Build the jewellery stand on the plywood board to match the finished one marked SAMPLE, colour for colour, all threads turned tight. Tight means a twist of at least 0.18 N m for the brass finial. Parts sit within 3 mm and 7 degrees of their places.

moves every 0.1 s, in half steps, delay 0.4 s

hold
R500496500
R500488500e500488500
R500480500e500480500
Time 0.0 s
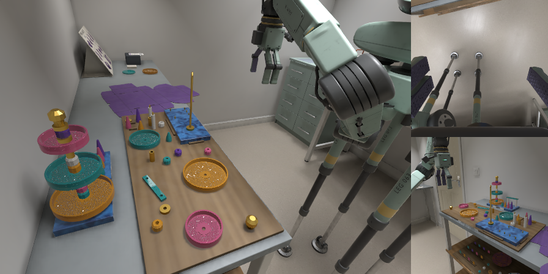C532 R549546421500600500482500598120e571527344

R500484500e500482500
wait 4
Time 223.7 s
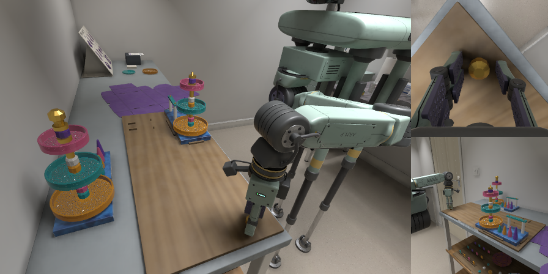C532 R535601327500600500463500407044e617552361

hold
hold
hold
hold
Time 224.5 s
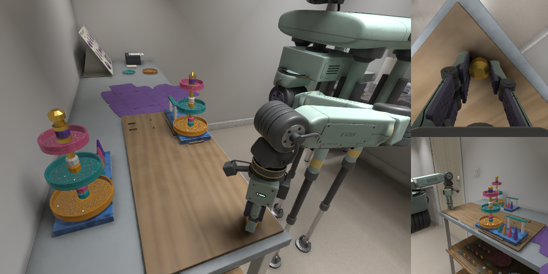C532 R535601327500600500463500407026e617552361

R456446556500480500500
R447440570500472500500
R443438573500466500500
R444440571500464500500
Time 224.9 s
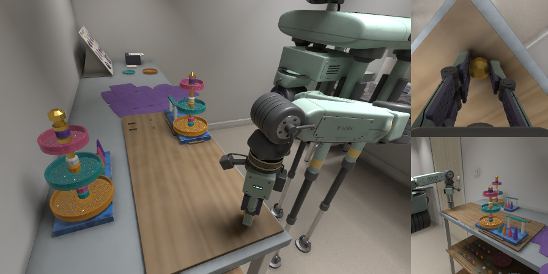C532 R532598330500600500466500406026e616551361

R446442565502462501500
R447444562502462501500
R451444559502462501500e453466506
R451444557500462500500e450480503
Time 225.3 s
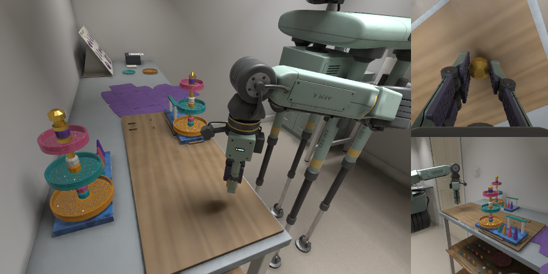C532 R523587342500600499482499402026e610542362

R455444554500462500500e451480505
R457446552500462500500e450484503
R462446552500462500500e453482506
R465448555502460501500e459472513
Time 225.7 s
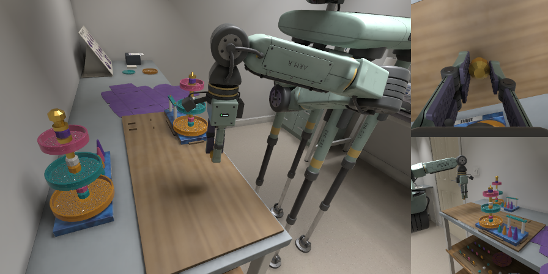C532 R511574356500600500513500401026e600533363

R470448559500460500500e462472516
R474450565500462500500e461480513
R478454571500462500500e467478515
R481458574500462500500e471468521
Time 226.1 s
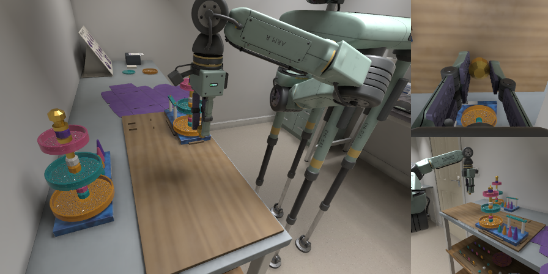C532 R502563367500600500539500408026e590529364

R485460580500460500500e468476518
R488464585502460501500e460492511
R489468588502462501500e460492511
R490468597500462500500e453488517
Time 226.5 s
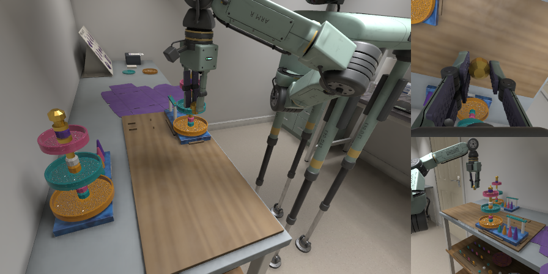C532 R497553381500600500563500422026e582524367

R492468604500462500500e453482523
R493470606502464501500e452482527
R494472604502468501500e445486527
R496476599500474500500e440494525
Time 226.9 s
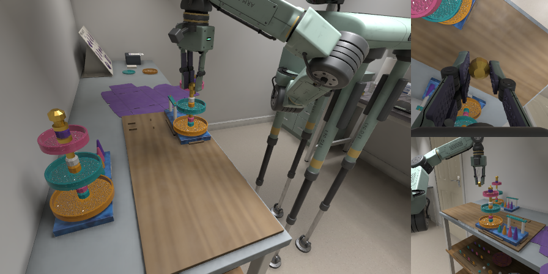C532 R495546399500600500582500443026e575520370

R496482580501482498500e448500519
R497492554e465500515
R498498529502496501500e481502506
hold
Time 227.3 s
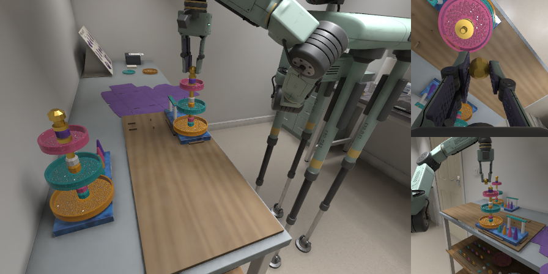C532 R493540420499600500593501464026e565517376

hold
hold
hold
hold
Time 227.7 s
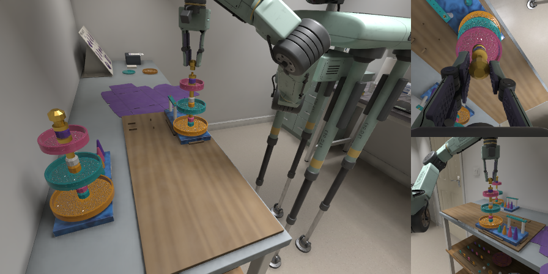C532 R493538430500600500595500469026e556516379

R500502500
R499506502
R500508500
R500510500
R500512500
R500512500
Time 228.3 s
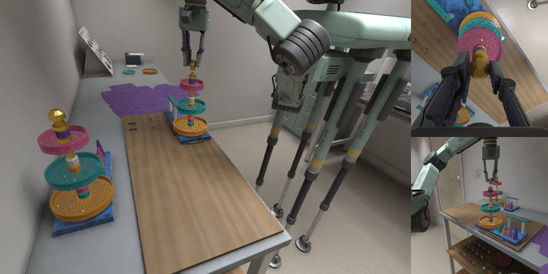C532 R493538430499600500595501470026e556517379

R500512500
R500510500
R500500500
hold
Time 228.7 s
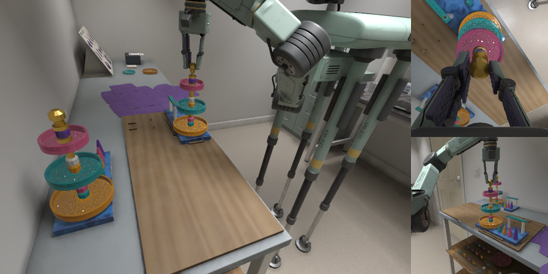C532 R493541430499600500595501470026e557518378

hold
hold
hold
hold
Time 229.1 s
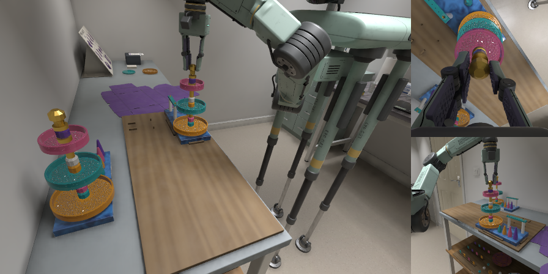C532 R493542430500600500595500470026e557518378

R500500500500508500500
R500500500500546500500
R500500500501586498500
R502500501501608498500e473528492
R502500501500612500500e490510498
R502500501500614500500e500500500
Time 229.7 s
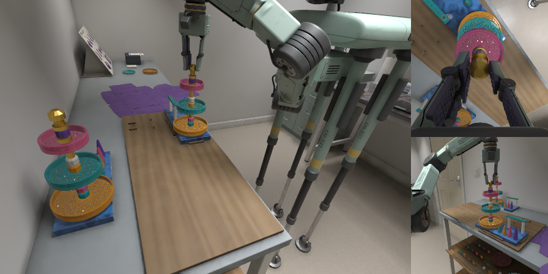C532 R493542430500600500594500465026e556518378

R500500500500614500500e500500500
R500500500500616500500e500498500
R500500500500612500500e502500501
R501500498500614500500e502500501
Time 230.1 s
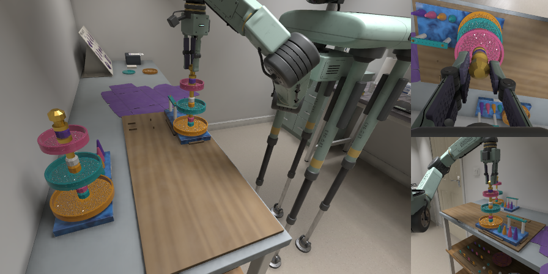C532 R493542430500600500545500410026e552523376

R501500498500614500500e503500499
R501500498500614500500e501500498
R501500498500616500500e500500500
R500500500500616500500e500500500
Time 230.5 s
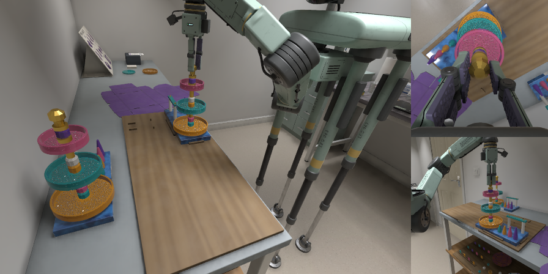C532 R493542430500600500466500406026e552523376

R500500500500616500500e500500500
R500500500500616500500e501500498
R500500500500614500500e500502500
R500500500500612500500e500502500
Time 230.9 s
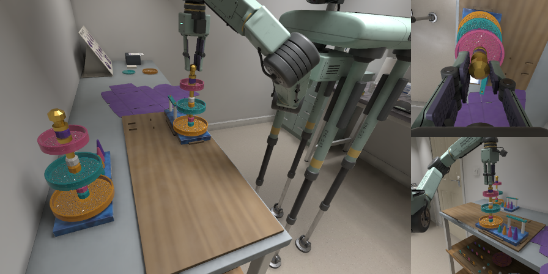C532 R493542430500600500409500459026e552523376

R500500500500610500500e500502500
R500500500500586500500e501500498
R500500500500558500500e501500498
R500500500500542500500e500500500
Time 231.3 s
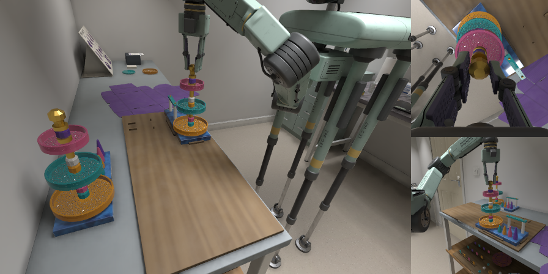C532 R493542430500600500408500538026e552523376

R500500500500538500500e500500500
R500500500500538500500e500500500
R500500500500542500500e500500500
R500500500500568500500e500502500
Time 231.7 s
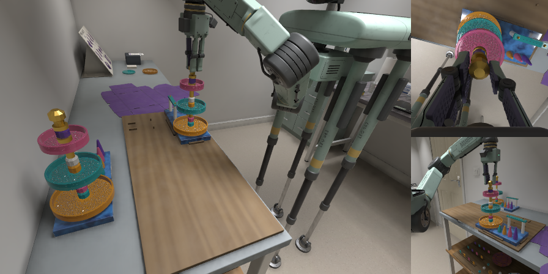C532 R493542430500600500441500581026e551523376

R500500500500594500500e500502500
R500500500500612500500e500500500
R500500500500606500500e500500500
R500500500500568500500e500500500
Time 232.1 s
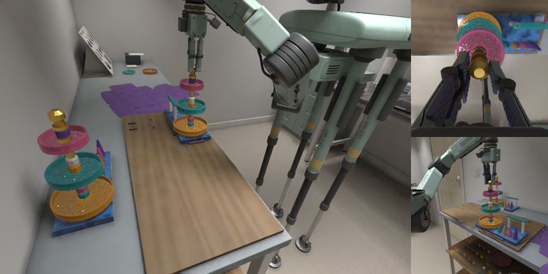C532 R493542430500600500467500595026e551523376

R500500500500528500500
hold
hold
R500502500500498500510
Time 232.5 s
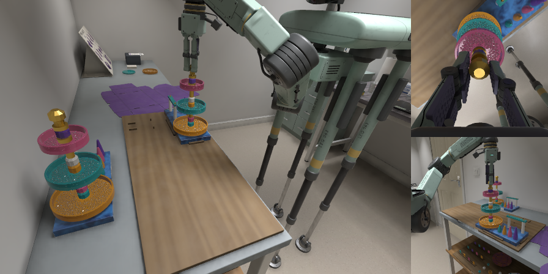C532 R493542430500600500539500592026e551524376

R500502500500492500500
R500500500500456500500
R500500500500416500500
R502500501500392500500e529468508
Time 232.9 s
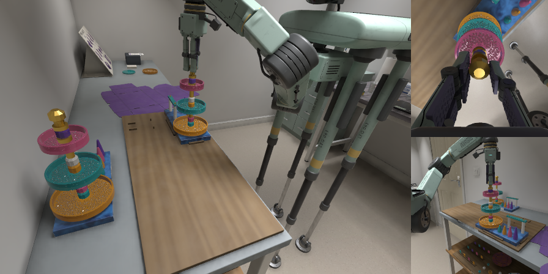C532 R493542430500600500543500590026e551524376

R500500500500390500500e512488502
R500500500502388501500e500500500
R499500497502390501500e502500501
R500500500500392500500e506496502
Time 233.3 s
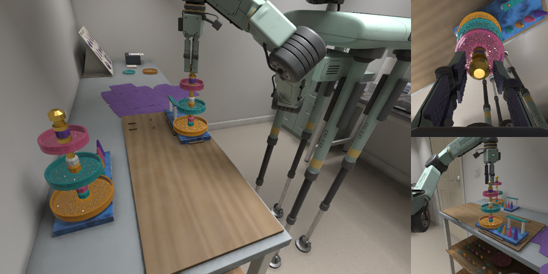C532 R493542430500600500506500600036e555520377

R500500500500388500500e511486506
R500500500500390500500e509488503
R500498500500388500500e504494501
R500500500500390500500e500500500
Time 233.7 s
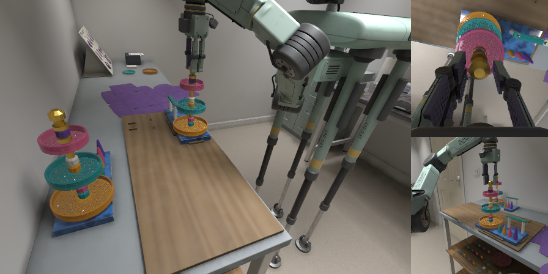C532 R493542430500600500433500575036e556519377

R500500500500390500500e500502500
R500500500500390500500e501502498
R500500500500390500500e501502498
R500500500500388500500e501500498
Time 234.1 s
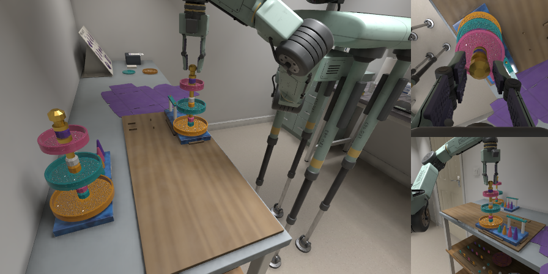C532 R493542430500600500400500506036e558516378

R500500500500388500500e501502498
R500500500500388500500e500500500
R500500500500390500500e500502500
R500500500500388500500e502500501
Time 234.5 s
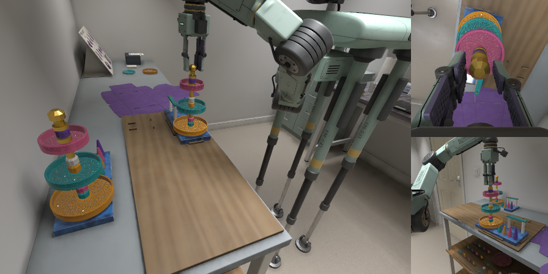C532 R493542430500600500425500434036e558517378

R500500500500390500500e500500500
R500500500500390500500e501500498
R500500500500388500500e501502498
R500500500500390500500e500502500
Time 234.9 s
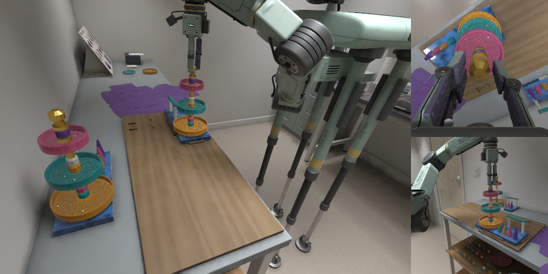C532 R493542430500600500493500400036e558517378

R500500500500390500500e500500500
R500500500500390500500e500500500
R500500500500388500500e500500500
R500500500500388500500e500500500
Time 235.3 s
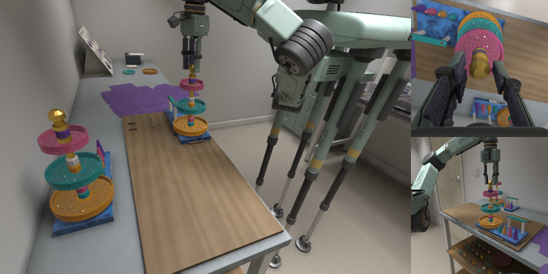C532 R493542430500600500566500424036e558517378

R500500500500396500500e500500500
R502500501500432500500
R500500500500474500500
hold
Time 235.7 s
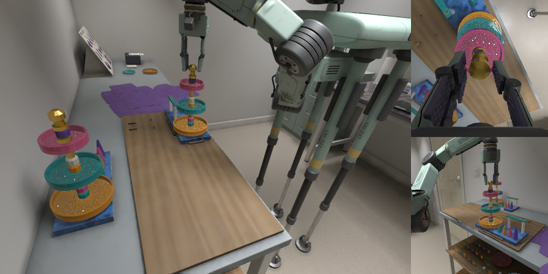C532 R493542430500600500600500493036e558517378

hold
R500500500500502500464
R500500500500504500500e492506497
R500500500500504500500
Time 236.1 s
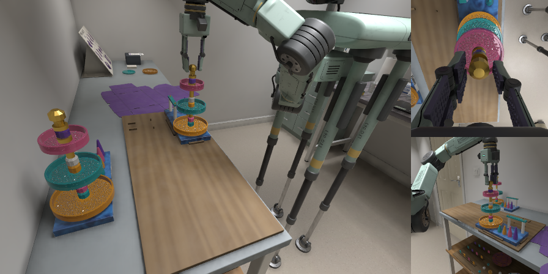C532 R493542430500600500595500533036e559516378

R500500500500512500500
R500500500500546500500
R500500500500586500500
R500500500500606500500e464540489
R500500500500610500500e479522494
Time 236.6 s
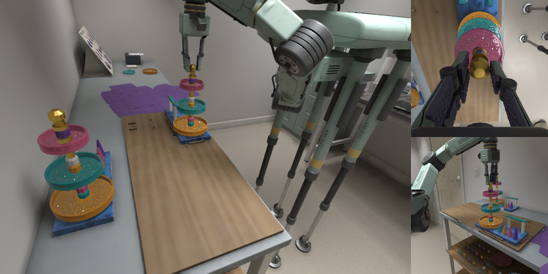C532 R493542430500600500595500531027e558517378

R500500500500610500500e494506500
R500500500500612500500e500500500
R500500500500610500500e499498502
R500500500500610500500e500498500
